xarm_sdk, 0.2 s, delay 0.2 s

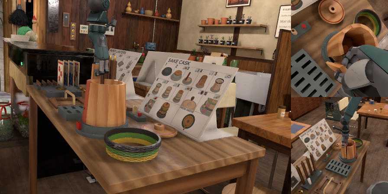R 430 332 210, -25 54 -80, 31 -74 -60, 5, tips 19 56 117, 23 75 98, 5 78 104. Base. Camera 360 -691 323, 26 94 -20, 96 -25 9
arm.set_servo_cartesian([430.0, 332.3, 209.8, -143.3, 0.9, 23.6])
arm.set_gripper_position(46)
arm.move_thumb(19.0, 56.4, 117.1)
arm.move_index(23.1, 75.3, 98.4)
arm.move_middle(5.3, 77.8, 103.7)
base.move(0.0, 0.0, 0.0)

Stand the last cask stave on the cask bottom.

arm.set_servo_cartesian([440.7, 313.5, 196.3, -143.3, 0.8, 17.4])
arm.set_gripper_position(0)
arm.move_thumb(19.9, 62.4, 113.6)
arm.move_index(23.0, 74.1, 98.7)
arm.move_middle(5.2, 76.5, 104.1)
